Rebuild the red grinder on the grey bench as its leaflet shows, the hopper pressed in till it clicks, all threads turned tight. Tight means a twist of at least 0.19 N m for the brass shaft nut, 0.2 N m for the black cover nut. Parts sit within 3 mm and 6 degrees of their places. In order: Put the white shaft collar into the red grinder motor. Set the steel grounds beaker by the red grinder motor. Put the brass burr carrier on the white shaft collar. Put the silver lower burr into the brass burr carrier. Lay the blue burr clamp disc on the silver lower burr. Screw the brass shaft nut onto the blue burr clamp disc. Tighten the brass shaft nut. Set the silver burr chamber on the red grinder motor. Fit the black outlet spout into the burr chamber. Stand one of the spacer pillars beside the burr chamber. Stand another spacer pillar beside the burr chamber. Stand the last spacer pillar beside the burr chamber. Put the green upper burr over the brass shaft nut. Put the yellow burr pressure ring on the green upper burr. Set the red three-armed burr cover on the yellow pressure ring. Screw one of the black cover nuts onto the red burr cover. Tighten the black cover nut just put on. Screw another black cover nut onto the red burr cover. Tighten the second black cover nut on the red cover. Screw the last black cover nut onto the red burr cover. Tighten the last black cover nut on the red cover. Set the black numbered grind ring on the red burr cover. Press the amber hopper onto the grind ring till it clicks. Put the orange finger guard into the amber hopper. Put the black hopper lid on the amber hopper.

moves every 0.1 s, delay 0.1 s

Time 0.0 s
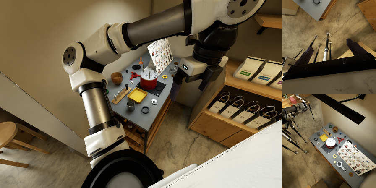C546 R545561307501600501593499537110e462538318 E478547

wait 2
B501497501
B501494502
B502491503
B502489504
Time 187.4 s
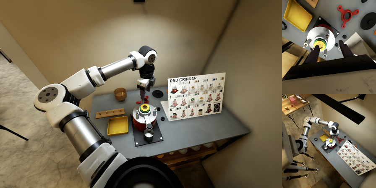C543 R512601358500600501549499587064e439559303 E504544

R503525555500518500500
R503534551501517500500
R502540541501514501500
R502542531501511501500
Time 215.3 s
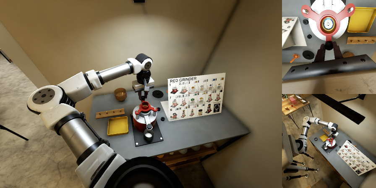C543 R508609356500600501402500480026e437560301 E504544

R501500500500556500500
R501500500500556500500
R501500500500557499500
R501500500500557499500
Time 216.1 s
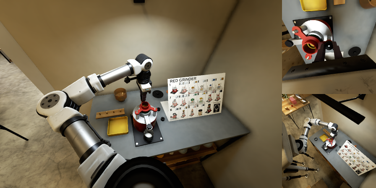C543 R508610356500600501487499599025e437567302 E504544

R501500500500556500500e500492498
R501500500500556500500
R501500500500556500500
R501500500499557500500
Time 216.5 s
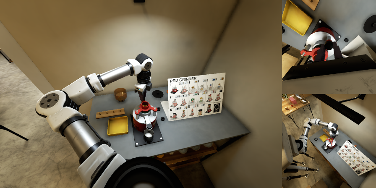C543 R508609356500600501555499584025e437565302 E504544

R501500500500557500500e500495499
R501500501500556500500e500490498
R501500501500556500500
R501500501500556500500
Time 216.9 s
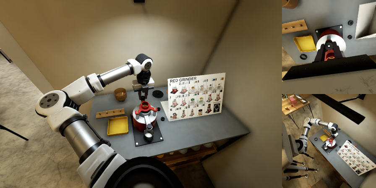C543 R508610356500600501600500506025e437565302 E504544

R501500501500556500500
R501500501500553500500
R502500501500534499500
hold
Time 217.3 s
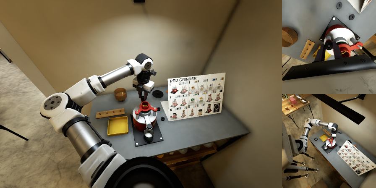C543 R508610356500600500582500443025e437568303 E504544

hold
hold
R500500500500500500500
hold
hold
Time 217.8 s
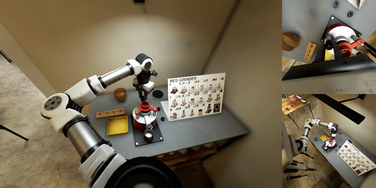C543 R508610356500600501579500439025e437569303 E504544

hold
R500500500500500500500
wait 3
R501500500500499500512
R501500500500498500500
R501500501500497499500
R501500501500494499500
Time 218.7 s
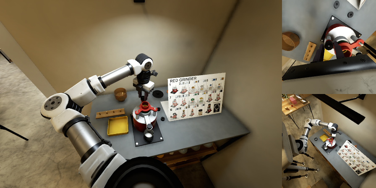C543 R508610356500600501580500441037e437569303 E504544

R500500500500485500500
R500500500500475500500
R500500500500462500500
R500500500500450500500
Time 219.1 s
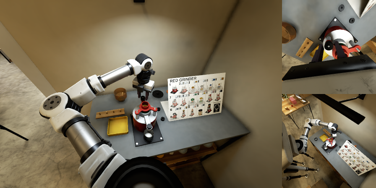C543 R508610356501600501596500473037e437567303 E504544

R499500500500445500500
R500500500500444500500
R500500500500444500500
R500500500500444500500
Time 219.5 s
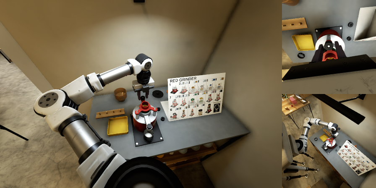C543 R508610356500600501586499551037e437562301 E504544

R500500500500444500500
R500500500500444500500
R499500500500444499500
R499500500500444500500
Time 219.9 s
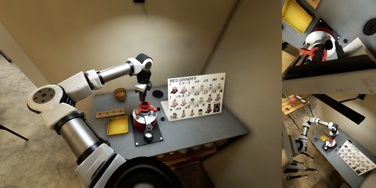C543 R508610356500600501521499598037e437557300 E504544

R500500500500444500500
R500500500500444500500
R499500500500444500500
R500499500500444500500
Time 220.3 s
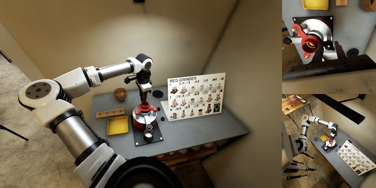C543 R508610356500600500443500582037e439550298 E504544

R500499500500444500500e500498499
R500500500500444500500e499502500
R500501500500444500500e498505500
R500500500500444500500e499503500
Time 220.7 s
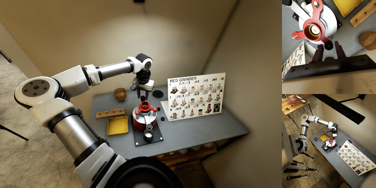C543 R508610356500600500403500524037e439549298 E504544

R501500500500444500500
R500500500500444500500e499501500
R500500500500444500500e499502500
R500500500500444500500e501498500
